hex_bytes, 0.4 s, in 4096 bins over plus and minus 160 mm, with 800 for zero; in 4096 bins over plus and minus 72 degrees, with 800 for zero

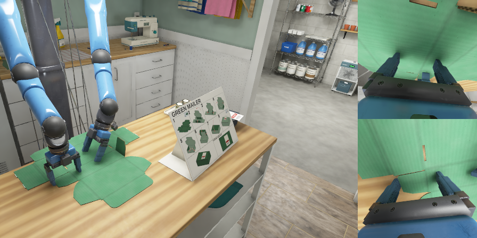R -390 697 754, 3 100 3, 66 -4 75, 94. L -332 691 891, -31 89 -35, 75 0 -66, 88. Base. Camera 711, 4 48 88, 100 -8 0

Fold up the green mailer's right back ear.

80C81D7B180178D8000047FA800804800800800105800800800
